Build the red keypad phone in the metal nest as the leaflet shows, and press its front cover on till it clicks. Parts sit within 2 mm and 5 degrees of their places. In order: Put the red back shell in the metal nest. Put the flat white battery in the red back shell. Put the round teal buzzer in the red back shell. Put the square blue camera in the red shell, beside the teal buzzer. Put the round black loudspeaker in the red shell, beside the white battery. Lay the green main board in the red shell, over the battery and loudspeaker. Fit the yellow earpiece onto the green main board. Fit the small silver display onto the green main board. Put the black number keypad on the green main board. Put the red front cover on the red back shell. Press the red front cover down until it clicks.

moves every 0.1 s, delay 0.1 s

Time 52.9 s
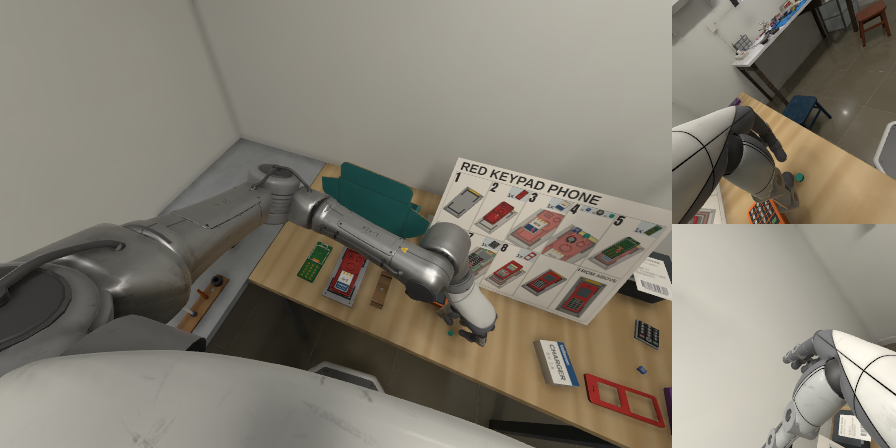C554 R644530299522523595597504477104t509490633i525612635m507613635r489613631e644527182 L567648286503600501428501570006t517466622i519433623m507453580r489457571e467592336 E515554

hold
hold
hold
L499503500
L498508500
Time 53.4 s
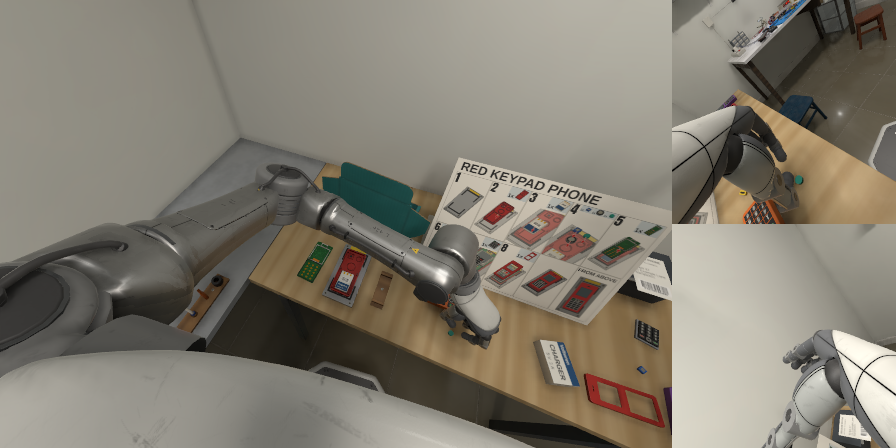C554 R644530299522523595597503477104t509490633i525612635m507613635r489613631e644527182 L568650286500600500428500570006t517466622i519433623m507453580r489457571e470592336 E515554

L498512500501500499500
L498513500
L499513499
L499512499
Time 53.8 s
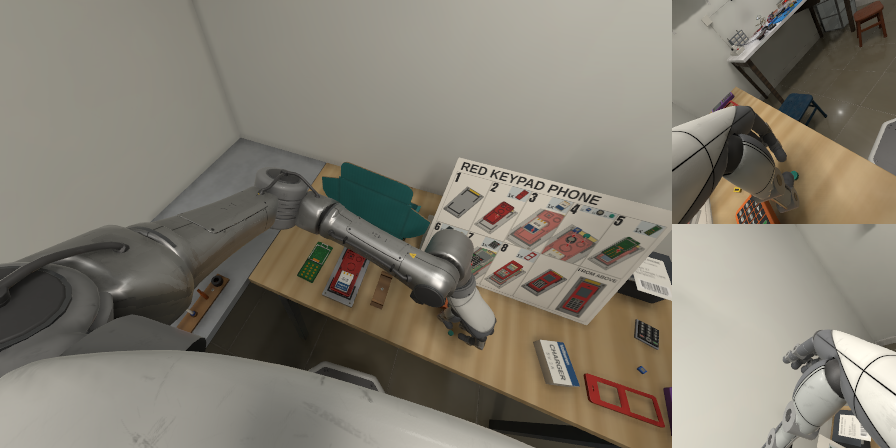C554 R644530299522523595597503477104t509490633i525612635m507613635r489613631e644527182 L568654286500600500428500570006t517466622i519433623m507453580r489457571e469595335 E515554

L499510499
L499507500
L499504500
L499502499
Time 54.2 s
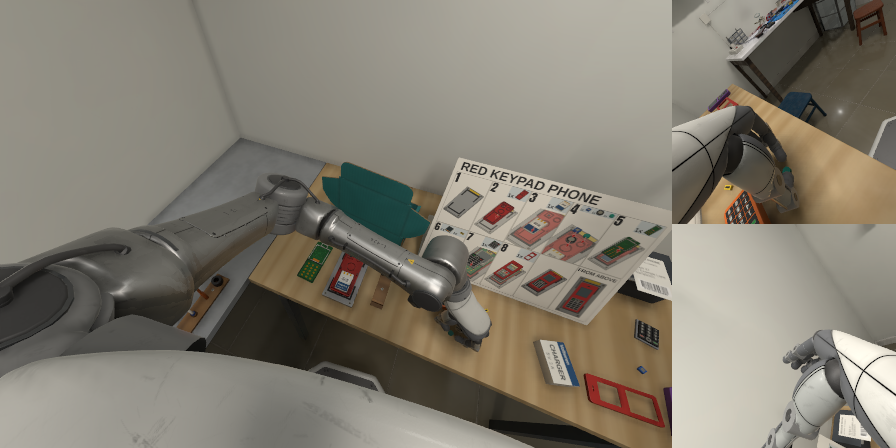C554 R644530299522523595597503477104t509490633i525612635m507613635r489613631e644527182 L568659286500600500428500570006t517466622i519433623m507453580r489457571e469597333 E515554

L499501499
hold
hold
Lt500499500i500501500
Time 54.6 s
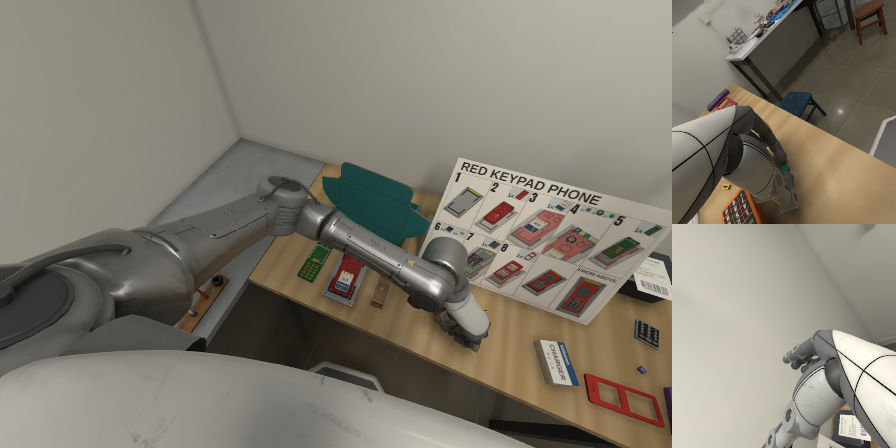C554 R644530299522523595597503477104t509490633i525612635m507613635r489613631e644527182 L568660286500600500428500570006t517466622i519433623m507453580r489457571e469597333 E515554

Lt501496500i500504500
hold
Lt500496500i500504500
Lt501496500i501504500
Lt501496500i501504500
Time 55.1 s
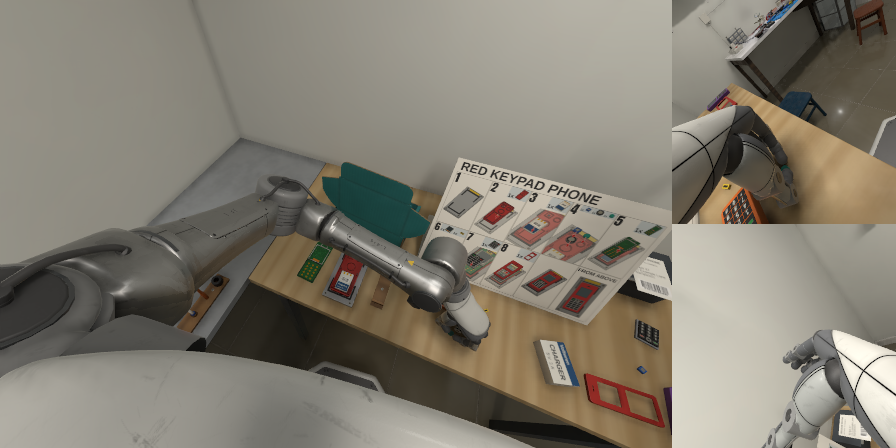C554 R644530299522523595597503477104t509490633i525612635m507613635r489613631e644527182 L568660286500600500428500570000t518461622i519437624m507453580r489457571e469597333 E515554

Lt501496500i501505500
Lt500498499i500502499m500500499r500500499
Lt500498499i500502498m500500497r500499497
Lr500500497
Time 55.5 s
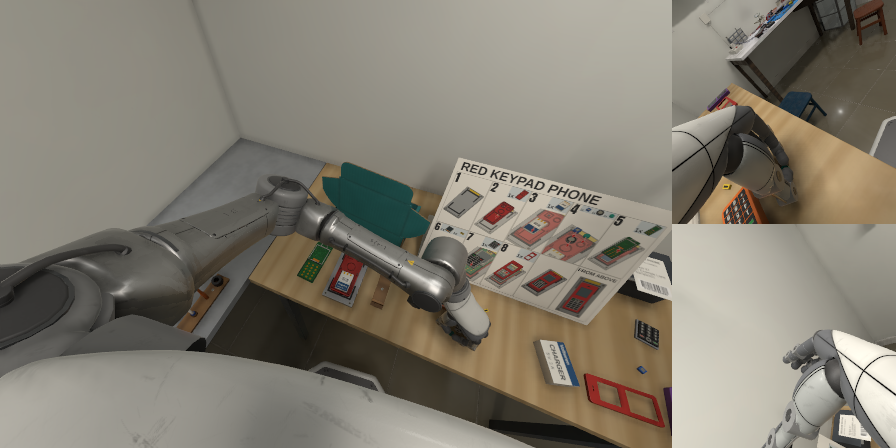C554 R644530299522523595597503477104t509490633i525612635m507613635r489613631e644527182 L568660286500600500428500570000t518460623i519439624m507453580r489457571e469597333 E515554

Lm500500497r500500497
Lm500500497r500499497
hold
hold
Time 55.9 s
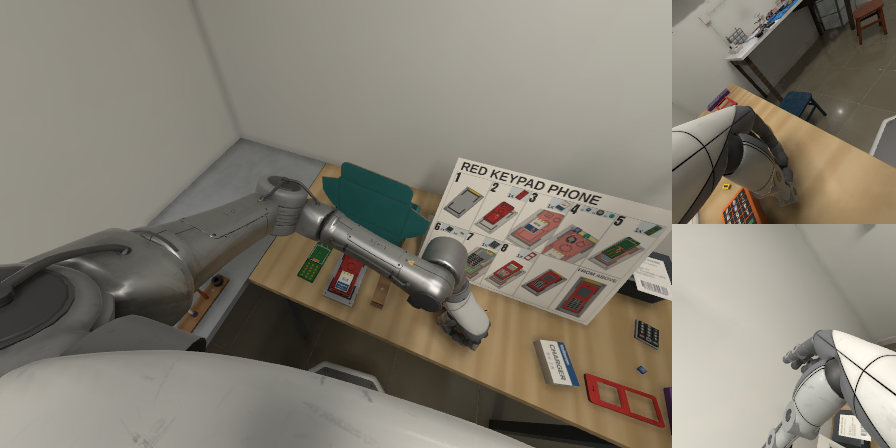C554 R644530299522523595597503477104t509490633i525612635m507613635r489613631e644527182 L568660286500600500428500570000t518460622i519438623m507453576r489456567e469597333 E515554

Lm500499498r500500499
L498498499
hold
L499497500
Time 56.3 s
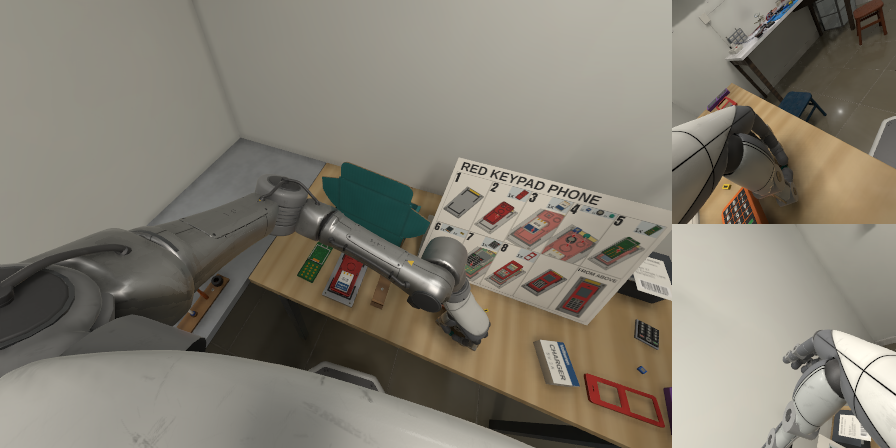C554 R644530299522523595597503477104t509490633i525612635m507613635r489613631e644527182 L568660286500600500428500570000t518460622i519438623m507452574r489456565e469597333 E515554

hold
L499496499
L499495499
L498493500
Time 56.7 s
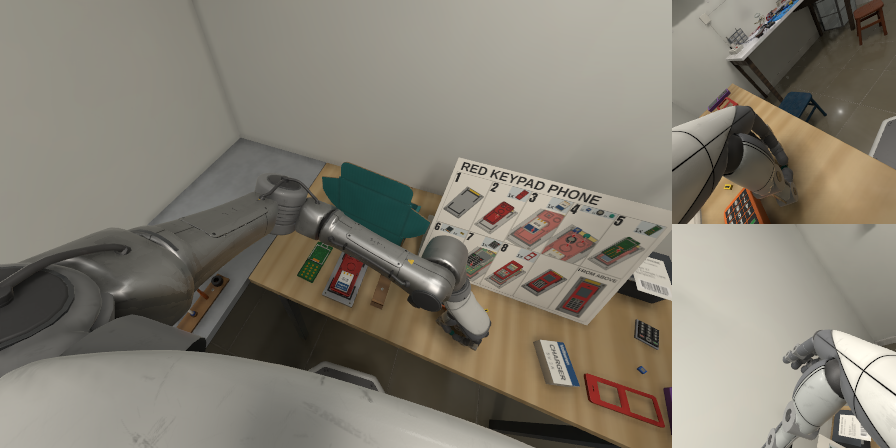C554 R644530299522523595597503477104t509490633i525612635m507613635r489613631e644527182 L568659286500600500428500570000t518460622i519438623m507452573r489456565e469597333 E515554

L495488503
L490484507
L480483516500498500500
L470484525500496500500
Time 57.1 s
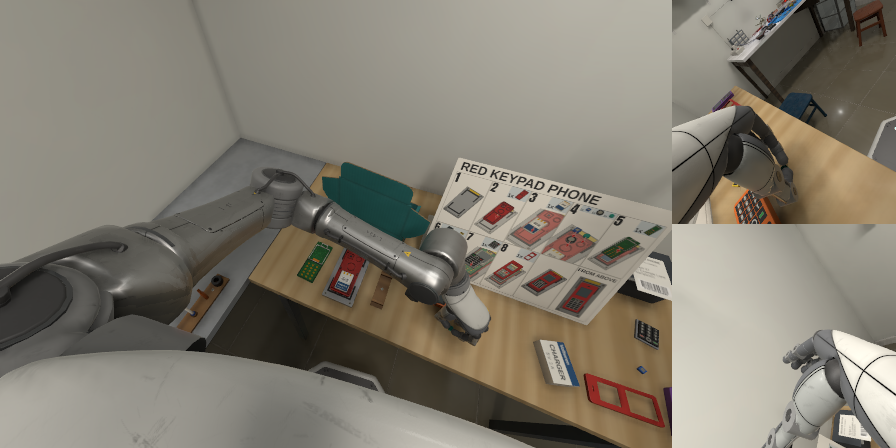C554 R644530299522523595597504477104t509490633i525612635m507613635r489613631e644527182 L565654288501600500428500570000t518460622i519438623m507452573r489456565e467595335 E515554

L461487534500493500500
L455490540500490501500
L452494543500488501500
L452496543500488500500t501497499i500502500
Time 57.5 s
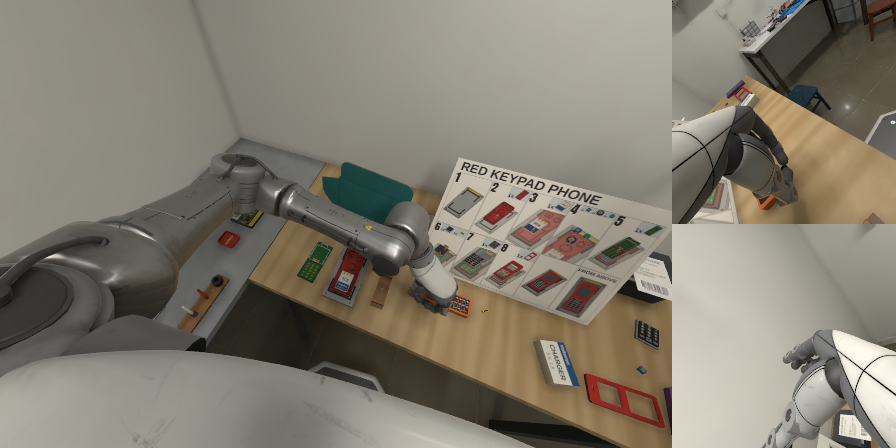C554 R644530299522523595597503477104t509490633i525612635m507613635r489613631e644527182 L549649303500600501421500561000t518460622i519438623m507452573r489456565e449590341 E515554

L452499542499488500500
L452500542500488501500
L455503539500490501500
L460505535500492501500
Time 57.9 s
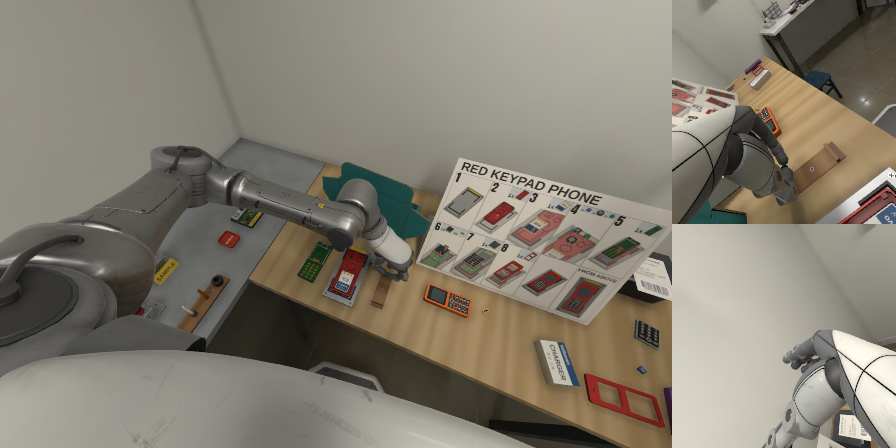C554 R644530299522523595597503477104t509490633i525612635m507613635r489613631e644527182 L529649321500600500411500546000t518460622i519438624m507452573r489456565e424586340 E515554

L467507529500494500500
L474509522500496500500
L483510514
L490510508
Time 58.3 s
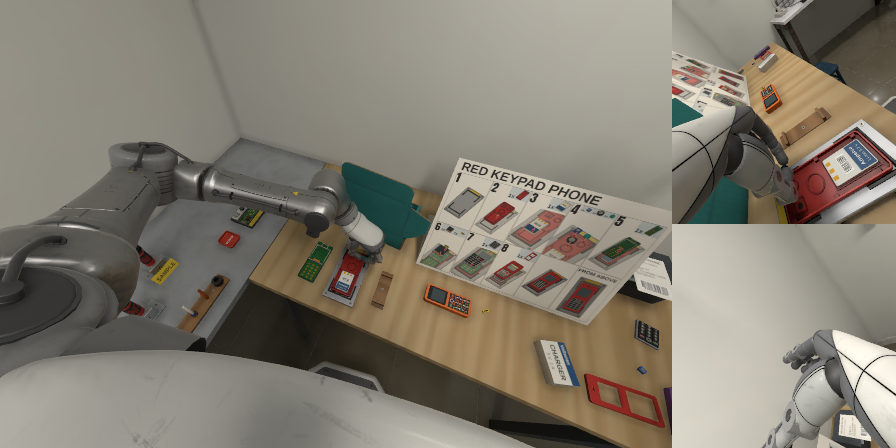C554 R644530299522523595597503477104t509490633i525612635m507613635r489613631e645527182 L517652332500600500408501539000t518460622i519438624m507452573r489456565e410581337 E515554

L495506503
hold
hold
hold
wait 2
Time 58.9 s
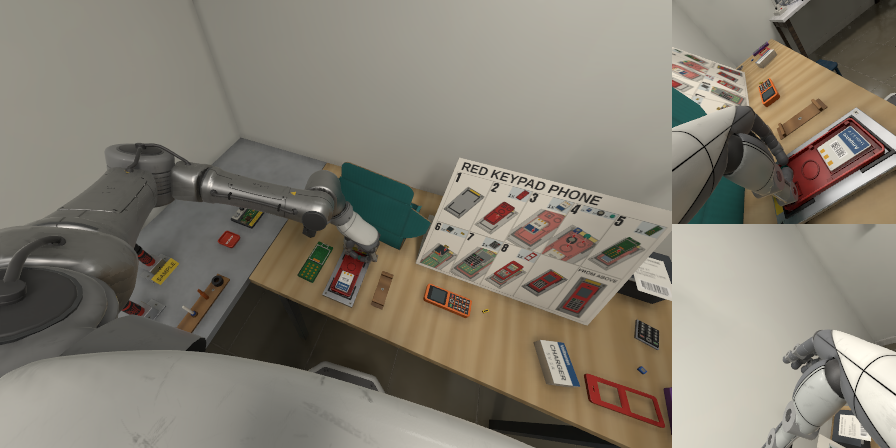C554 R644530299522523595597503477104t509490633i525612635m507613635r489613631e644527182 L515654334500600500408500539000t518460622i519438624m507452573r489456565e409582337 E515554

L499500500
hold
L498501499
L499502499
L499502499
L499502499
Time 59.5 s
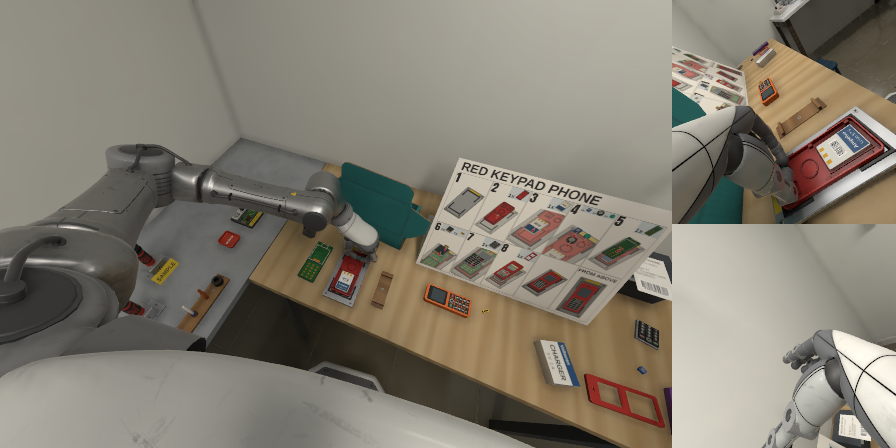C554 R644530299522523595597503477104t509490633i525612635m507613635r489613631e644527182 L515655334500600500408500539000t518460622i519438624m507452573r489456565e409582337 E515554

hold
hold
hold
L499499500t500497499i500503498
hold
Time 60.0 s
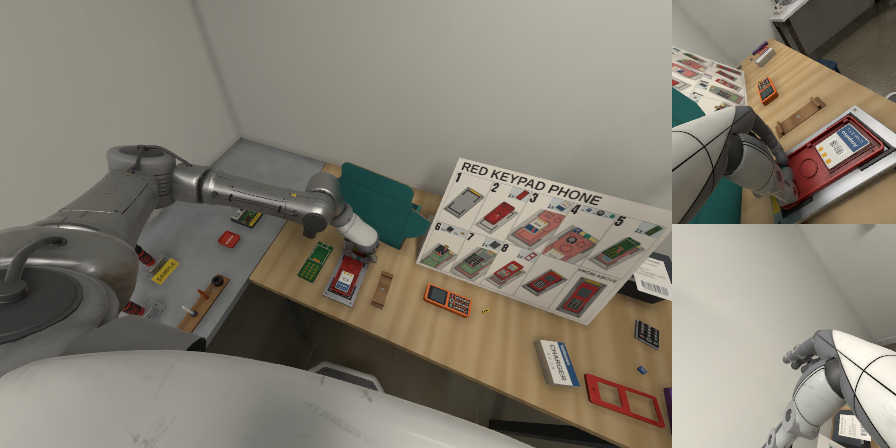C554 R644530299522523595597503477104t509490633i525612635m507613635r489613631e644527182 L515656334500600500408500539000t518460622i519438624m507452573r489456565e409582337 E515554

hold
Lt500498499i500503499
Lt500499500i500501500
Lt500501500i500499500
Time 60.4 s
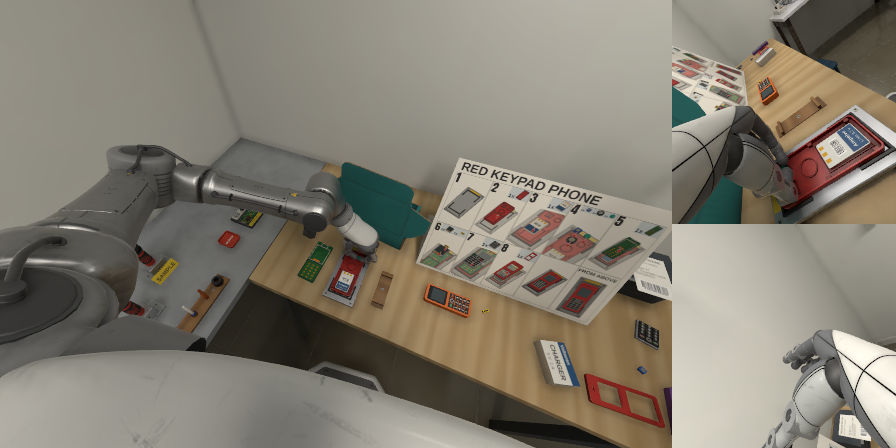C554 R644530299522523595597503477104t509490633i525612635m507613635r489613631e644527182 L515656334500600500408500539000t518460622i519438624m507452573r489456565e409582337 E515554

hold
Lt500502500i500498500
Lt500502500m500500502r500500502
Lt500502500r500501504
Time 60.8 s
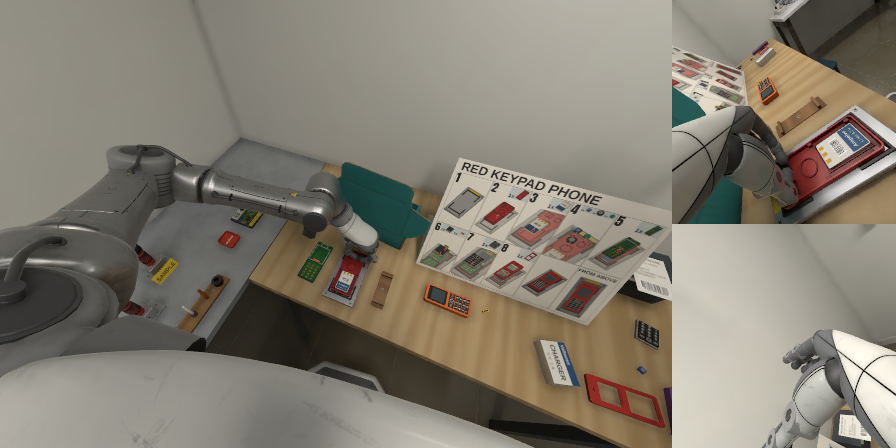C554 R644530299522523595597503477104t509490633i525612635m507613635r489613631e644527182 L515656334500600500408500539001t518461622i519437624m507452573r489456565e409582337 E515554

L498498499m500500502r500501505
L498496499m500500502
L499493500m500500502
L499491500m500500502r500500501
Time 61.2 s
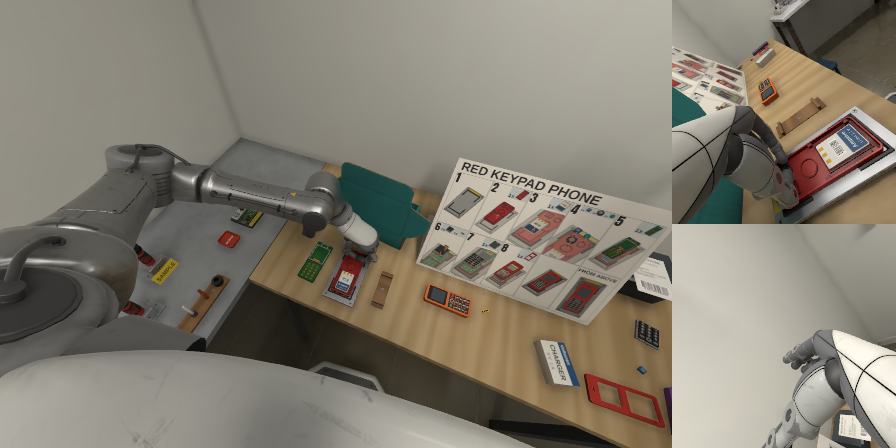C554 R644530299522523595597503477104t509490633i525612635m507613635r489613631e644527182 L515655334500600500408500539002t517463622i519436624m507453576r489457570e409582337 E515554

L499487499m500500502
L499485499m500500502
L500485499m500500502
L499487500500500501500
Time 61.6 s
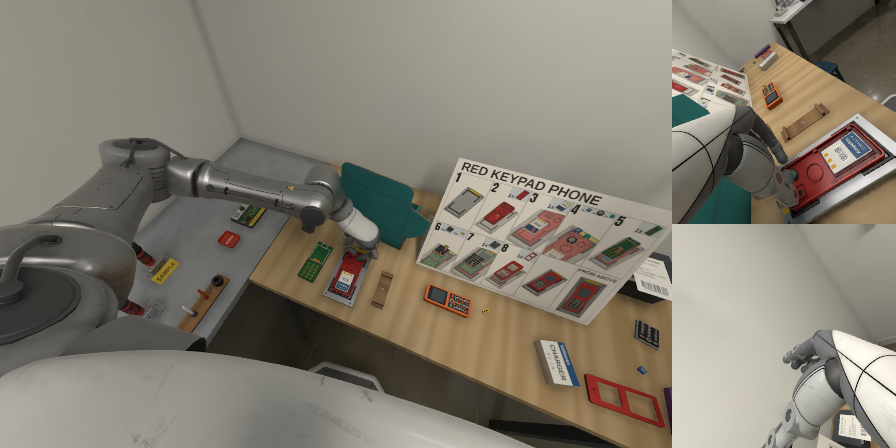C554 R644530299522523595597503477104t509490633i525612635m507613635r489613631e644527182 L515650334500600500408500539002t517463622i519436624m507453578r489457571e408579337 E515554

L499492500m500500502
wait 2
L499499499
L498499500
L493498505501500500500
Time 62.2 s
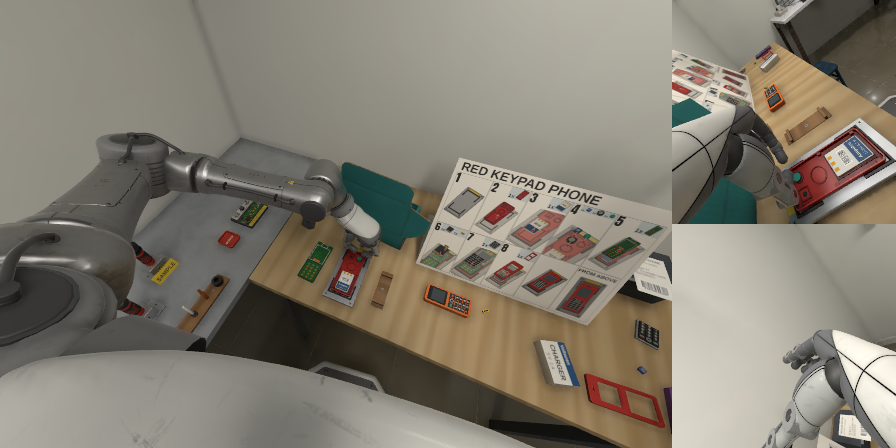C554 R644530299522523595597503477104t509490633i525612635m507613635r489613631e644527182 L515647334499600500408499539002t517463622i519436624m507453580r489457571e408577338 E515554

L485497513503500500500
L476495521504500501500
L469493528505499502500
L461490534506500502500
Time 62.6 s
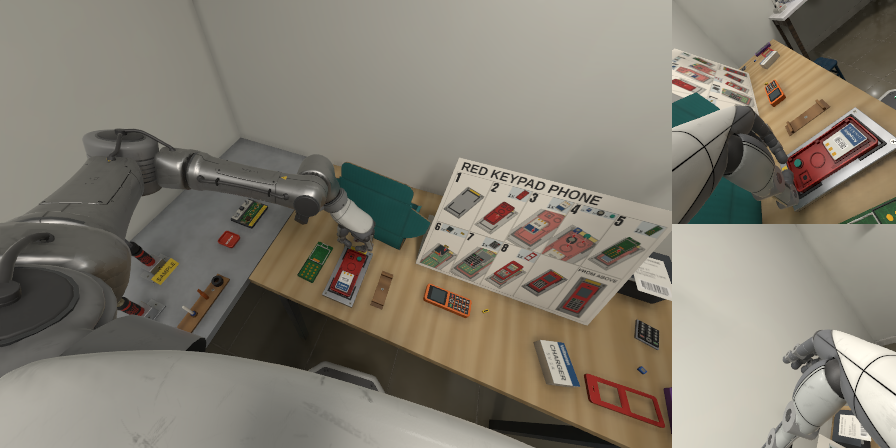C554 R644530299522523595597503477104t509490633i525612635m507613635r489613631e644527182 L509646339499600503408497539002t517463622i519436624m507453581r489457571e404574337 E515554

L455487537507500502500
L451484537507500502500
L449483535507501503500
L448480532507501503500e473469486
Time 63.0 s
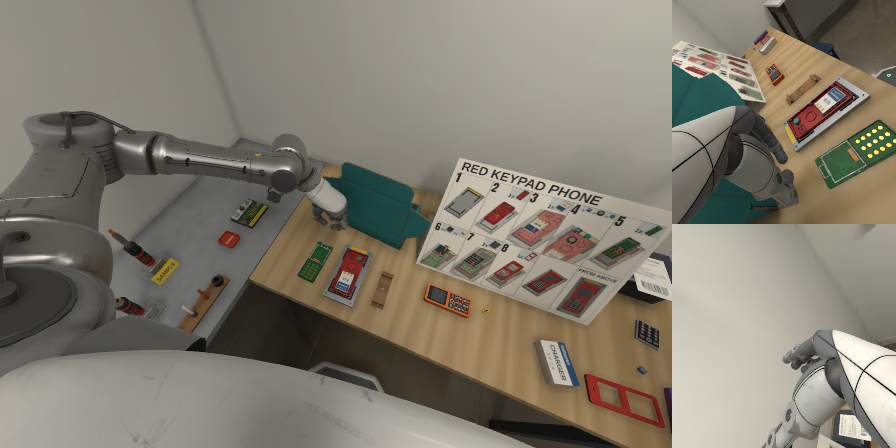C554 R644530299522523595597503477104t509490633i525612635m507613635r489613631e645528181 L492641354496599513408491538002t517463622i519436624m507453581r489457571e392564333 E515554

L448478530507501503500
L448477527507502503500
L450476524507502504500
L456477519506502503500
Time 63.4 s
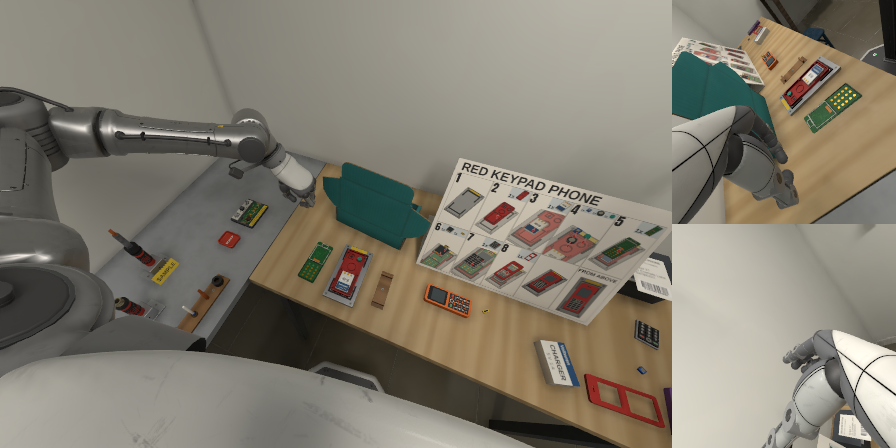C554 R644530299522523595597503477104t509490633i525612635m507613635r489613631e645528182 L470633367493597523409484539002t517463622i519436624m507453581r489457571e381552326 E515554

L462479515505501503500
L469483510504501502500
L477486508503501502500
L486492504
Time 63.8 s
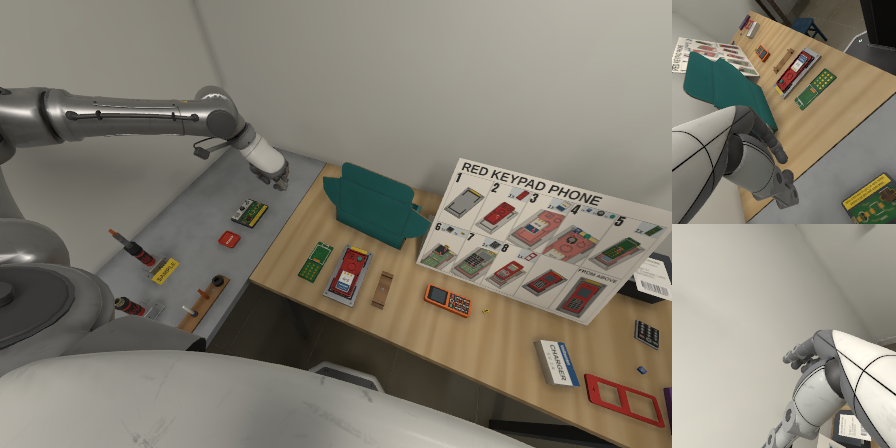C554 R644530299522523595597503477104t509490633i525612635m507613635r489613631e645527182 L454624375490595531411478539002t517463622i519436624m507453581r489457571e374544319 E515554

L495496501
hold
hold
hold
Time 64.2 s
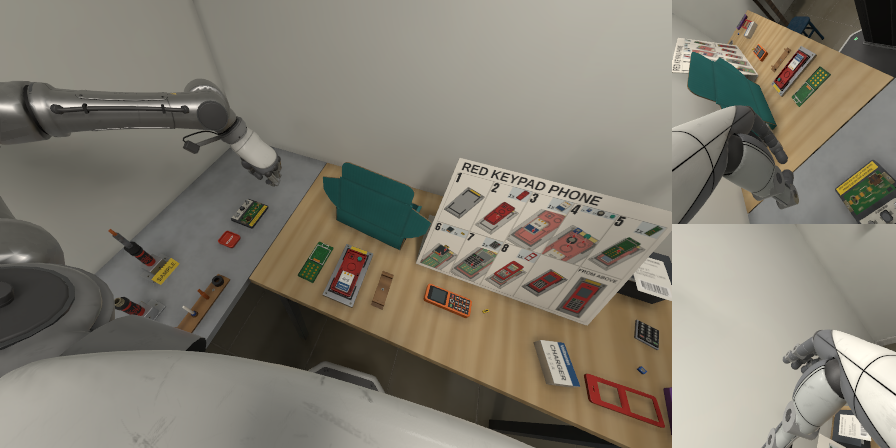C554 R644530299522523595597503477104t509490633i525612635m507613635r489613631e645527182 L450622376489594532411477540002t517463622i519436624m507453581r489457571e373542318 E515554

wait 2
R498501500500499501500
R497504502501499503500
R495507504501498505500
R492510506501497507500e503502506
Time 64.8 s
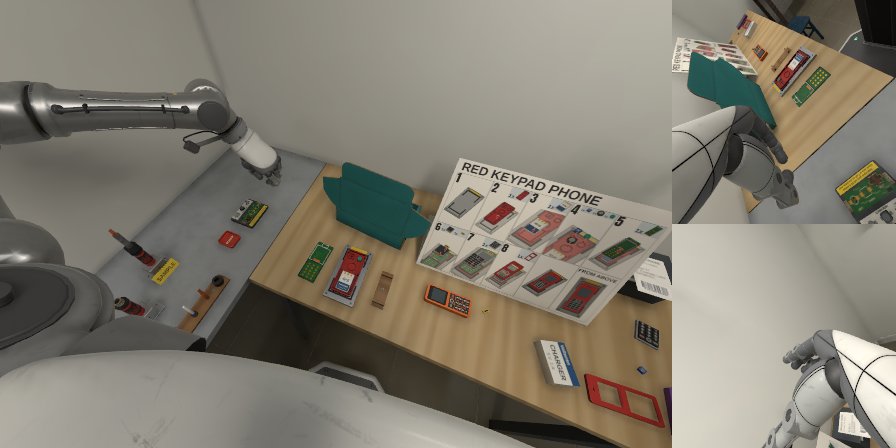C554 R644531300521523595597505478104t509490633i525612635m507613635r489613631e645527182 L451622376489594532411476540002t517463622i519436624m507453581r489457571e373542318 E515554

R490513508501496509500e504504508
R488516509501495511500e504505509
R485519511501495513500e505502509
R482521512502494515500e504502511
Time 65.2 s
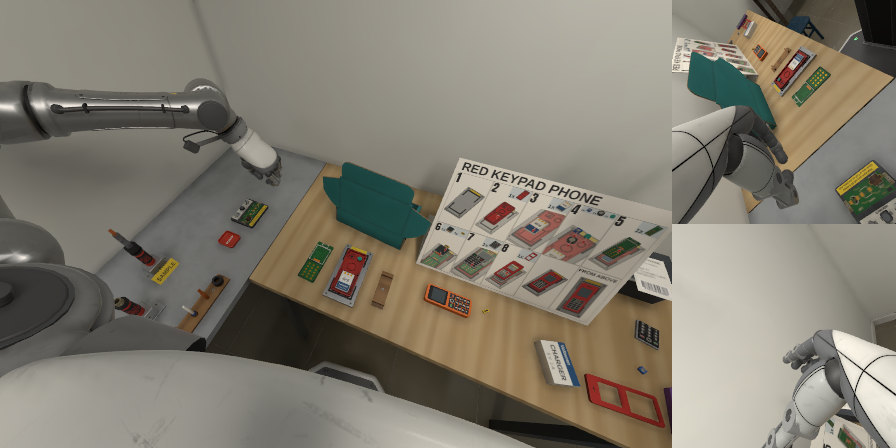C554 R640536303513524596597518483104t509490633i525612635m507613635r489613631e646529184 L451622376489594532411476540002t517463622i519436624m507453581r489457571e373542318 E515554

R479522513502494517500e505503512
R477524512501494519500e505503512
R475525512500494521500e505503514
R474525512500495523500e505501515
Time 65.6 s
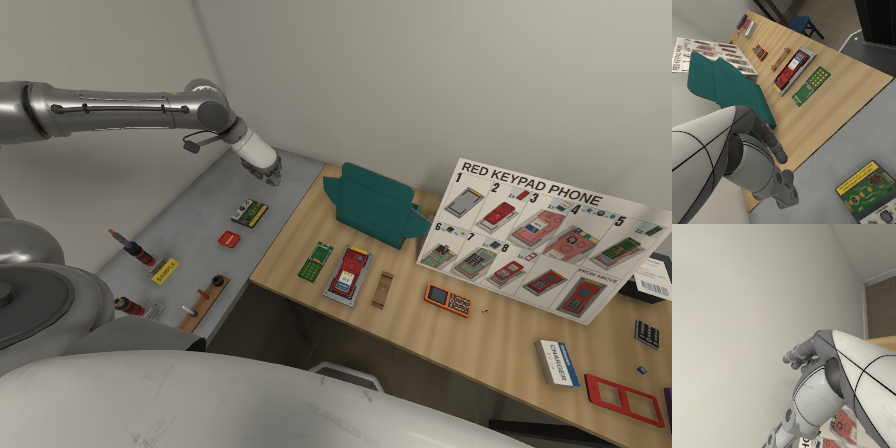C554 R631546309500522597591541491104t509490633i525612635m507613635r489613631e648530189 L451622376489594532411476540002t517463622i519436624m507453581r489457571e373542318 E515554

R472525511500496525500e504500516
R471525510499497527500e504499515
R470524509498498528500e504498516
R470522507498500529500e503496516
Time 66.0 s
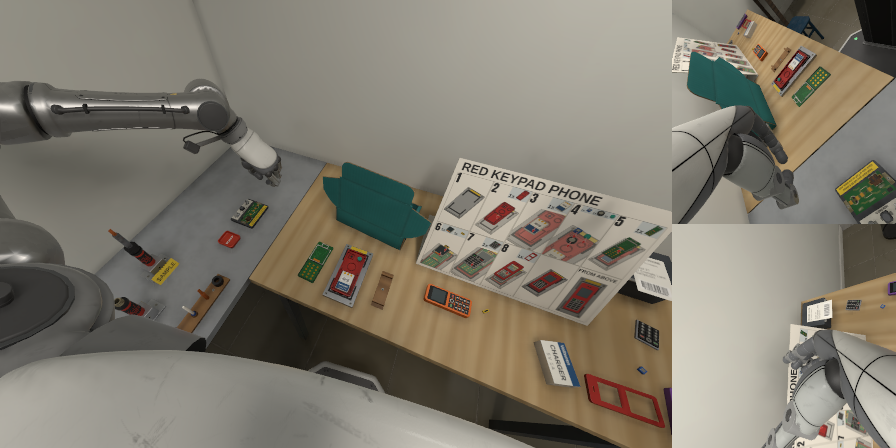C554 R619557314487520597571570495104t509490633i525612635m507613635r489613631e650530195 L451622376489594532411476540002t517463622i519436624m507453581r489457571e373542318 E515554

R470521505497502530500e503495515
R472519504496504531500e502494515
R474516503495506532500e501493515
R476514502494508533500e501491512
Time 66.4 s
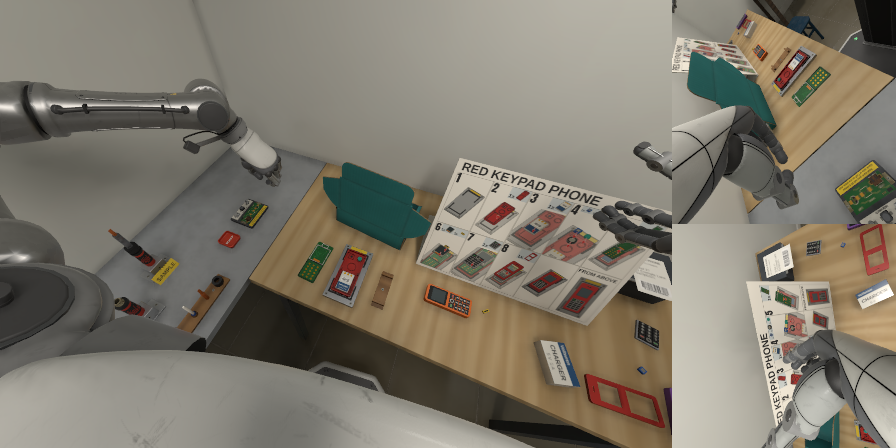C554 R607566317482517597535593490104t509490633i525612635m506613635r489613631e651529202 L451622376489594532411476540002t517463622i519436624m507453581r489457571e373542317 E515554

R479512501493511533500e500490512
R483510500492513533500e499489509
R487507500492515533500e498490507
R491504501492518533500e499491505
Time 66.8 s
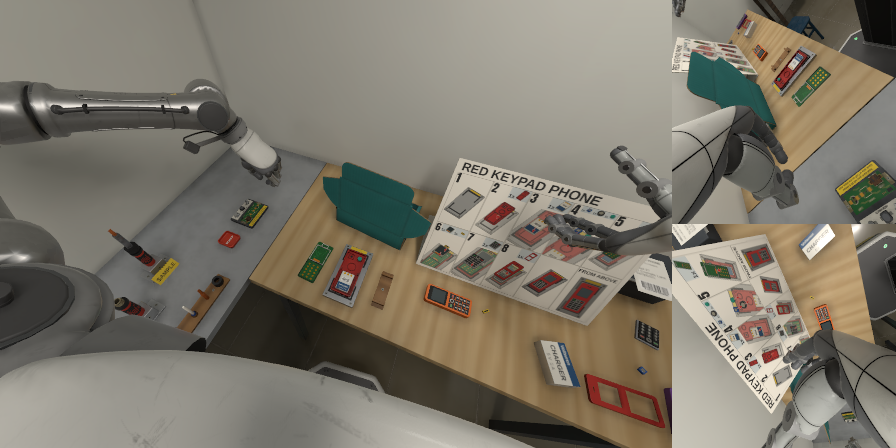C554 R598571318490519598486597479104t509490633i525612635m506613635r489613631e651524206 L451622376489594532411476540002t517463622i519436624m507453581r489457571e373542317 E515554

R494502501492520532500e499492504
R498500502492521532500e499493502
R502498503492523532500
R506497504493524532500
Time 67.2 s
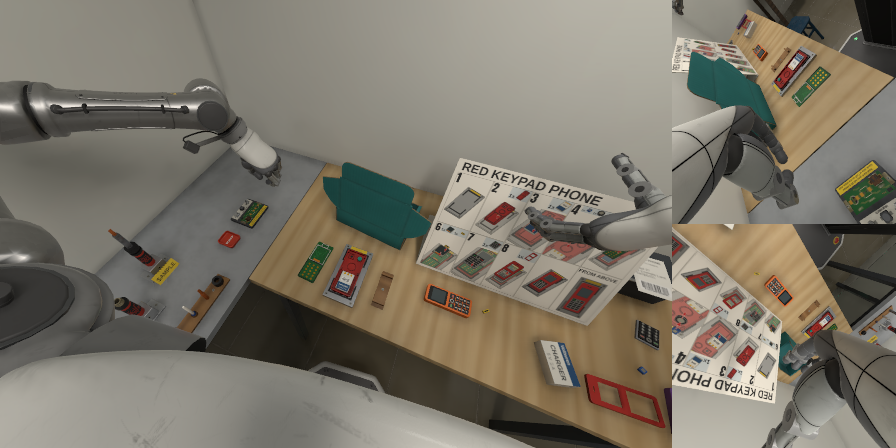C554 R596573319506530595439576480104t509490633i525612635m506613635r489613631e650519207 L451622376489594532411476540002t517463622i519436624m507453581r489457571e373542317 E515554

R509497504494525531500
R512495504495526531500
R515494504495526530500e497494494
R518494504496526529500e498499493
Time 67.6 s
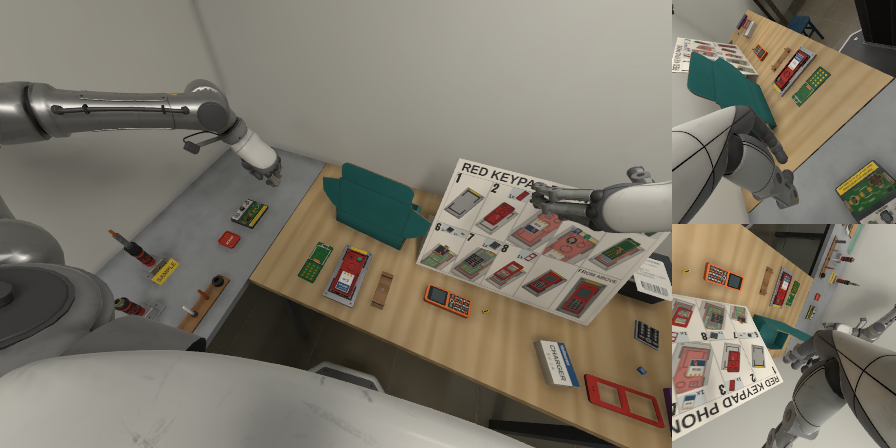C554 R600573321522547586408539503104t509490633i525612635m506613635r489613631e648516205 L451622376489594532411476540002t517463622i519436624m507453581r489457571e372542317 E515554

R521492505496529531500e499501492
R525493504496531534500e498500490
R525495502498527530500e497500490
R525497501499524526500e498502491
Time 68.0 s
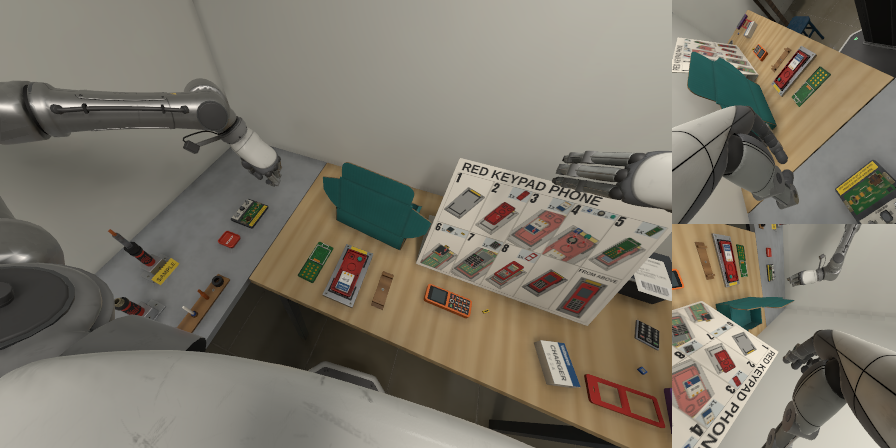C554 R609571323529563572407500537104t509490633i525612635m506613635r489613631e647515202 L451622376489594532411476540002t517463622i519436624m507453581r489457571e373542317 E515554

R524498500499523523500e499503492
R524498500500522522500
R523500499500520521500
R522500498500518519500
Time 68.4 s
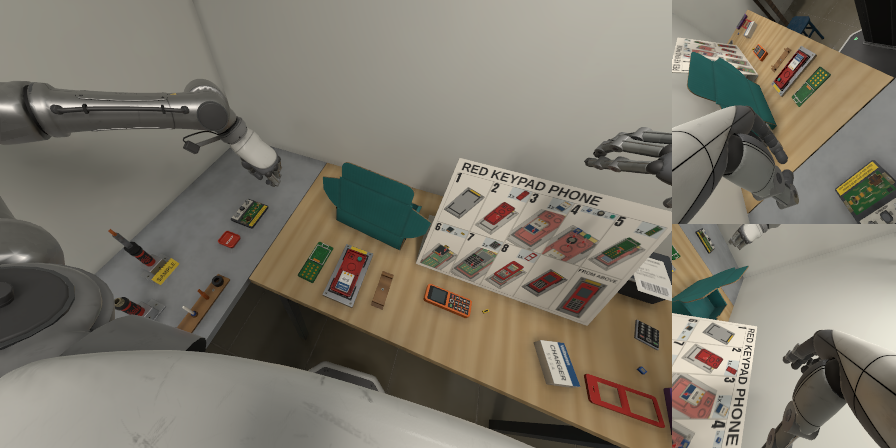C554 R619571324527575561430472566104t509490633i525612635m506613635r489613631e646516198 L450622376489594532411476540002t517463622i519436624m507453581r489457571e372542317 E515554

R520501498500516517500
R518502497501514515500
R516502497501513513500
R513502497501511511500
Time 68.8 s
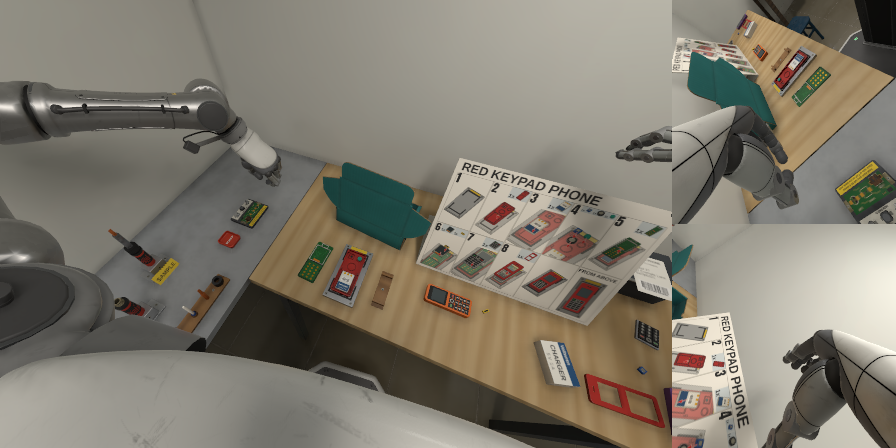C554 R627572323520581555458457580104t509490633i525612635m506613635r489613631e646517195 L451622376489594532411476540002t517463622i519436624m507453581r489457571e372542317 E515554

R511503497500509509500
R508501498501507507500e501505499
R505501498500505505500e501505499
R502500498e501503501
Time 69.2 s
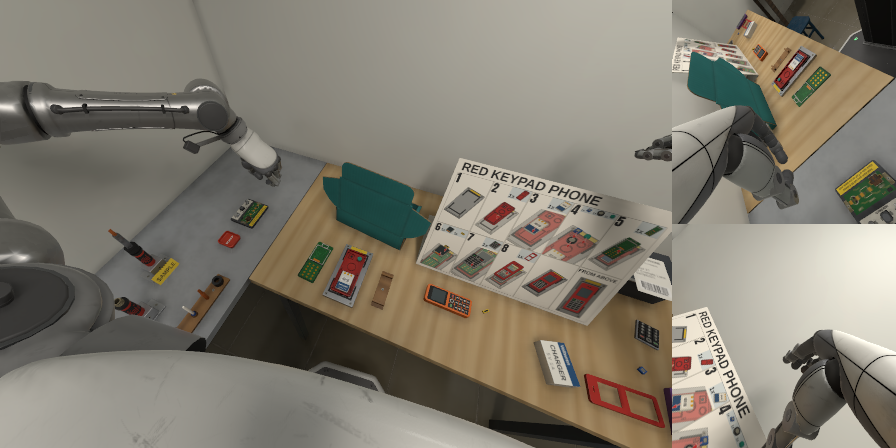C554 R632573322516584553476452584104t509490633i525612635m506613635r489613631e645518193 L451622376489594532411476540002t517463622i519436624m507453581r489457571e372542317 E515554

Re501501501
hold
hold
hold
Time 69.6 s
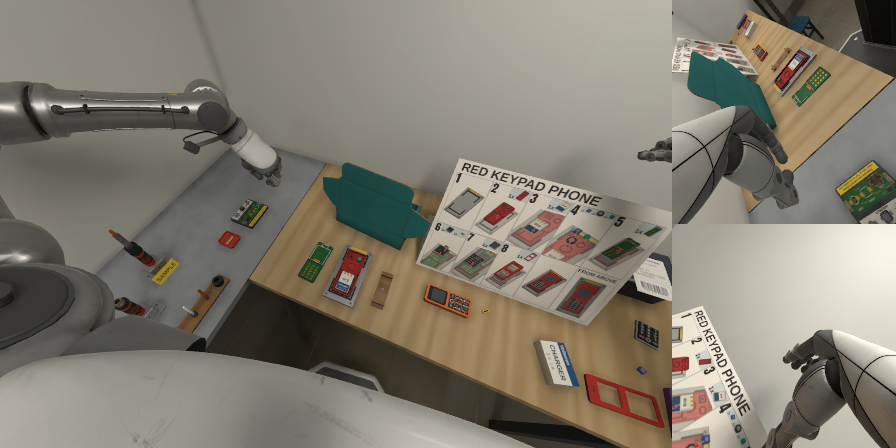C554 R632573322515584552478451585104t509490633i525612635m506613635r489613631e645519192 L451622376489594532411476540002t517463622i519436624m507453581r489457571e373542317 E515554

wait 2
R499498499
hold
R499498498
hold
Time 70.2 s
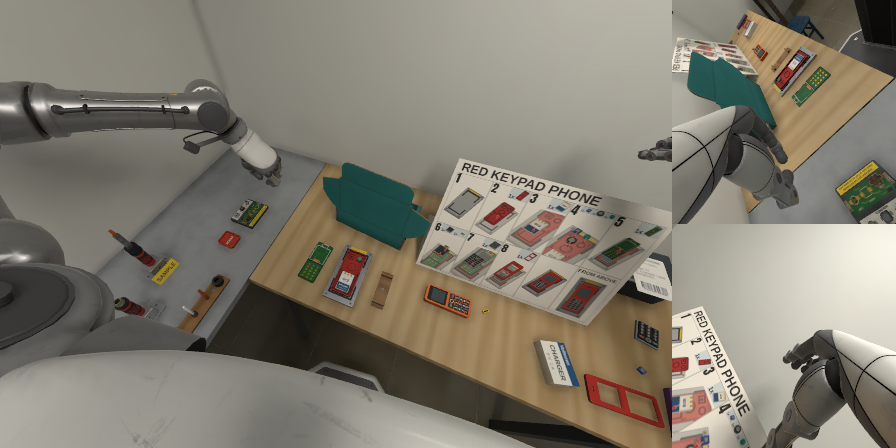C554 R632573322515584552478451585104t509490633i525612635m506613635r489613631e645519192 L451622376489594532411476540002t517463622i519436624m507453581r489457571e373542317 E515554

hold
E497500
E479503
E449507
